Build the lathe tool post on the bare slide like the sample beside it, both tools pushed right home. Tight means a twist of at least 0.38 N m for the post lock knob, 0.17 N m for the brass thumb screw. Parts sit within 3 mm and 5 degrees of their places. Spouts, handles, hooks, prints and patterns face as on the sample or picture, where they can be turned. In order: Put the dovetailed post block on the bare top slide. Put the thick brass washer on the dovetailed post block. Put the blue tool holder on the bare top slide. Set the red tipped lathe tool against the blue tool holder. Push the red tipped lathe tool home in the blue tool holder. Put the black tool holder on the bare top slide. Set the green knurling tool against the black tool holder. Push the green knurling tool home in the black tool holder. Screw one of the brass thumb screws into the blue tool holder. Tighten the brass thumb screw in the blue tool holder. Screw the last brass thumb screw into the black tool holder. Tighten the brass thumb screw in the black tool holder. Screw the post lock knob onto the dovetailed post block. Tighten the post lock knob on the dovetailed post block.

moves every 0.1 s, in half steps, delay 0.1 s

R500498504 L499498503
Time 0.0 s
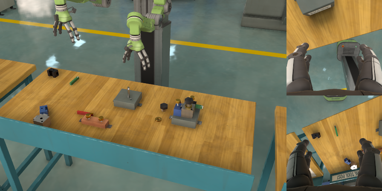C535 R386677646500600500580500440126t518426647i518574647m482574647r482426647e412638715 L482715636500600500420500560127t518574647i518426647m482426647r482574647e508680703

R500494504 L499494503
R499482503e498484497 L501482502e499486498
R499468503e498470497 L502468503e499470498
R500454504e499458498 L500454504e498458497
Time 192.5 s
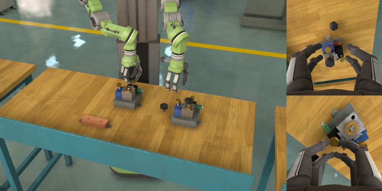C535 R477721602500600500414500449018t519483645i518517646m482505640r482495640e433663666 L533706562500600500553500585064t519540647i518460647m482460647r482540647e531655638

R510496505497568499500t499532482i500454470m500469480r500530480
R514496503497596499500
R517496501500612500500i500454469m500469479
R518496498500618500500
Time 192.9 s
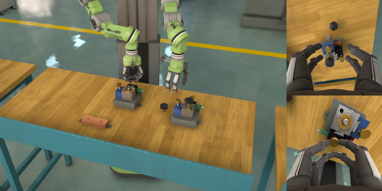C535 R479721603500600500400500500017t518484645i518517646m482504641r482495641e433665665 L533706562500600500553500585064t519540647i518460647m482460647r482540647e531655638

R517496494500620500500e512510485
R515496490499620498500
R511496488499618498500
R508498486498618501500
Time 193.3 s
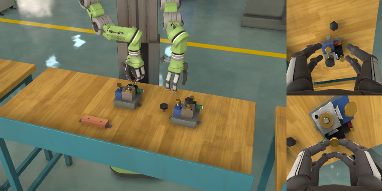C535 R482721601500600500436500577017t518484645i518517646m482504641r482495641e436668662 L533706562500600500553500585064t519540647i518460647m482460647r482540647e531655638

R505498485498620501500
R501496483500620500500
R497496483500620500500
R492498484500620500500
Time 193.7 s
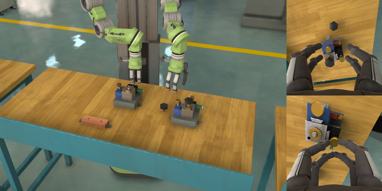C535 R483721597500600501518499598017t518484645i518517646m482504641r482495641e438672659 L533706562500600500553500585064t519540647i518460647m482460647r482540647e531655638

R489498486498618501500
R486496490500620500500
R484498493500620500500
R482498497500618500500
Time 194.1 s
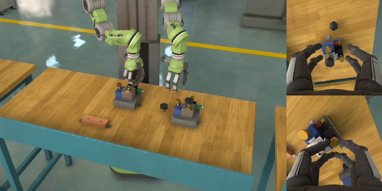C535 R481721594500600500581500558017t518484645i518517646m482504641r482495641e439675657 L533706562500600500553500585064t519540647i518460647m482460647r482540647e531655638

R481496500501618502500
R480498503501620502500
R481498507500620500500
R484498512500620500500
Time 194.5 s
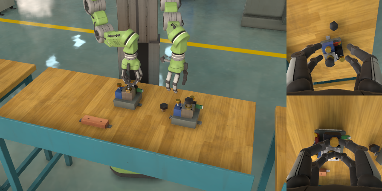C535 R477721594500600500594500465017t518484645i518517646m482504641r482495641e438679657 L533706562500600500553500585064t519540647i518460647m482460647r482540647e531655638

R486498516500618500500t501532482i499454469r500531478
R490496518501618502500i499454469
R493498519500616500500i498454469
R496498519500606500500i498454469
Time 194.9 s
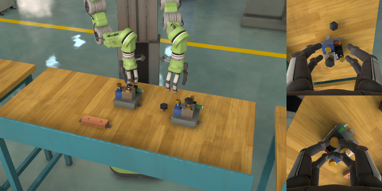C535 R475721597500600500534500406017t519484645i518517646m482504641r482495641e436682660 L533706562500600500553500585064t519540647i518460647m482460647r482540647e531655638

R498496515500588500500i498454469
R499498510502552499500i498454469
Ri498454469
Ri498454469
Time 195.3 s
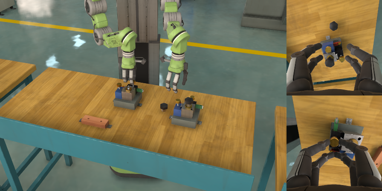C535 R474721599500600500483500402017t519484645i518517646m482504641r482495641e436684661 L533706562500600500553500585064t519540647i518460647m482460647r482540647e531655638

Ri498454469
Rt500525488i499463479m500476485r500524485
R499496503500498500500t500509497i499486495m500491496r500509496
Rt500499500i500500501m500500501r500500501
R499498503500496500500i500501500m500501500r500499500
R499498503500490500500t500499499i500501499m500501499r500499499
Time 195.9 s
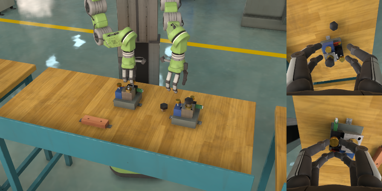C535 R474721599500600500483500401019t519483646i518518646m482505642r482494642e436684661 L533706562500600500553500585064t519540647i518460647m482460647r482540647e531655638

R506500499500464500500t500499499i500501499m500501499r500499499
R513500494500432500500t500496500i500503500m500506501r500494501e505486492
R516498495499404498500t500495501i500504500m500512503r500489503
R513498499499388498500t500497501i500503500m500513503r500488503
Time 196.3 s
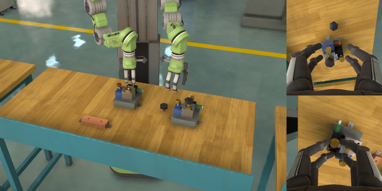C535 R476721598500600500510500400025t519480645i518521646m482508642r482491642e436682660 L533706562500600500553500585064t519540647i518460647m482460647r482540647e531655638

R509498499500380500500m500511503r500490503
R503500498500378500500t500499501r500493502
R502500499500380500500m500504501
R502498499500380500500m500502501
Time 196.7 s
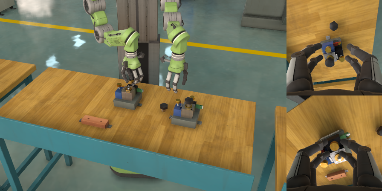C535 R478721598500600500574500433031t519477646i518524646m482521646r482479645e437679659 L533706562500600500553500585064t519540647i518460647m482460647r482540647e531655638

R503498501500380500500
R506498501499378498500
R505500504500378500500
R504500502500380500500
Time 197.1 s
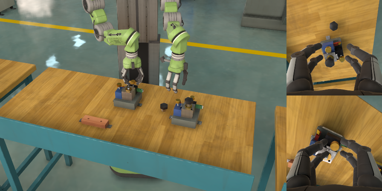C535 R478721597500600501599500515032t519476647i518524646m482524647r482477646e437677659 L533706562500600500553500585064t519540647i518460647m482460647r482540647e531655638

R503498505500380500500
R501498506500380500500
R501500506500380500500e497478507
R501500506499380498500
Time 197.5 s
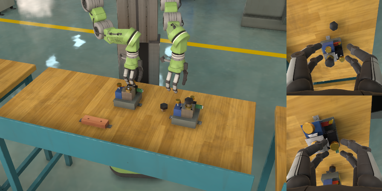C535 R480721598499600501541500591032t519476647i518524646m482524647r482477646e437673660 L533706562500600500553500585064t519540647i518460647m482460647r482540647e531655638

R500498507499378498500
R499498506500378500500
R499498506500380500500
R497500507500380500500
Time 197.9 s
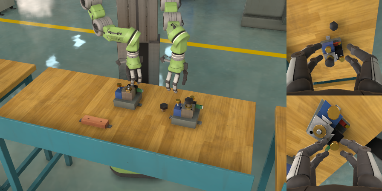C535 R480721598500600500456500590032t519476647i518524646m482524647r482477646e436669661 L533706562500600500553500585064t519540647i518460647m482460647r482540647e531655638

R496500505499380498500
R494498506499378498500
R492498510500378500500
R490498514500382500500
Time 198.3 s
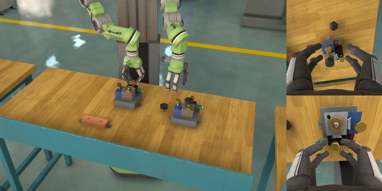C535 R479721599500600500403500522032t519476647i518524646m482524647r482477646e435666662 L533706562500600500553500585064t519540647i518460647m482460647r482540647e531655638

R486500516500394500500
R485500514499412498500
R489498509500448500500
hold
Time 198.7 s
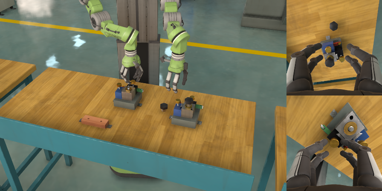C535 R477721602500600500411500454032t519476647i518524646m482524647r482477646e433663665 L533706562500600500553500585064t519540647i518460647m482460647r482540647e531655638

R498500501500498500500
hold
R501500502
Rt500503500i500498501m500497500r500502501
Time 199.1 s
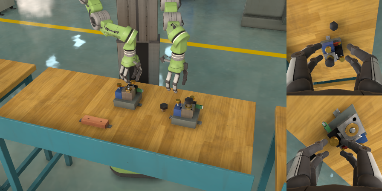C535 R476721602500600500419500441032t519476647i518524646m482524647r482477646e433662666 L533706562500600500553500585064t519540647i518460647m482460647r482540647e531655638

R499498503500502500500t500509500i500492501m500491500r500507501
Rt500511500i500488500m500489500r500511500
R499500503500504500500t500509497i500487496m500486496r500513496
Rt499520490i500471485m500473486r500527486
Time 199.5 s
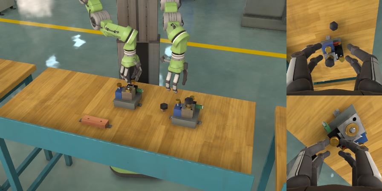C535 R476721602500600500419500442021t519482647i518519648m482517647r482482647e433662666 L533706562500600500553500585064t519540647i518460647m482460647r482540647e531655638

R499500503500504500500t499531482i500457472m500463474r500537475
R502498503500510500500t500531481i500456470m500469477r500531478
R505498504500536500500t500534480i500454468m500468477r500532477
R509498506500568500500i500453468r500532477
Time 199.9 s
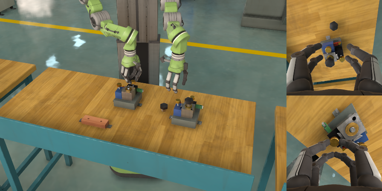C535 R476721602500600500417500445018t518484646i518518646m482504641r482495641e433663666 L533706562500600500553500585064t519540647i518460647m482460647r482540647e531655638

R513498506498596501500
R515498502498612501500e506510491
R518498498499620498500
R516498495499622498500
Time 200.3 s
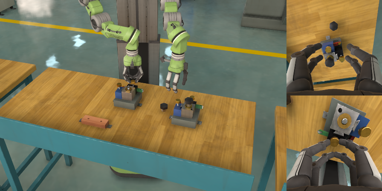C535 R479721603499600500400499495017t518484646i518518646m482504641r482495641e434665664 L533706562500600500553500585064t519540647i518460647m482460647r482540647e531655638

R514498492500622500500
R511498488500622500500
R508498486500620500500
R505498485500620500500
